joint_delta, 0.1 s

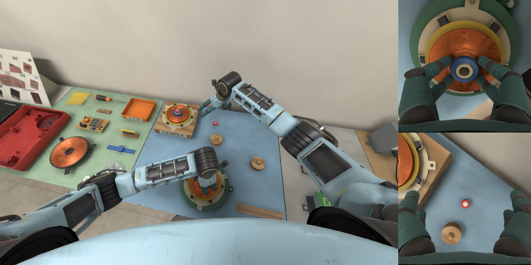R joints 53 19 -56 67 45 -73 107, 626 -118 116, 32 12 -94, 34 -94 0, 112, tips 19 -77 125, 19 77 125, -19 76 125, -19 -76 125. L joints 31 11 -77 105 33 -100 102, 281 -38 51, 0 0 -100, -94 -35 0, 39, tips 19 28 131, 19 -28 131, -19 -28 131, -19 28 131. Torso joints 786. Base. Head -4 57. Camera 124 -5 672, 54 -3 -84, -6 -100 0

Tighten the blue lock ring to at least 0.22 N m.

Ri500500500m500501500r500499500 L500500500502498498502499i500500500m500501500r500500500 B500500500 E501500
